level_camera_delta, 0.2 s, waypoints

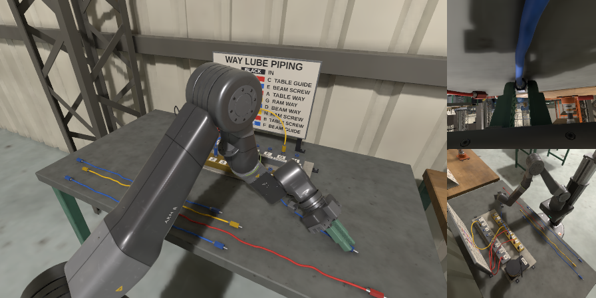R 326 540 393, 60 56 -57, 69 0 73, 13. Base. Camera 1356, 0 53 85, 100 0 0

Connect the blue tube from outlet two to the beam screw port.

R499495502501500500487 B500500500
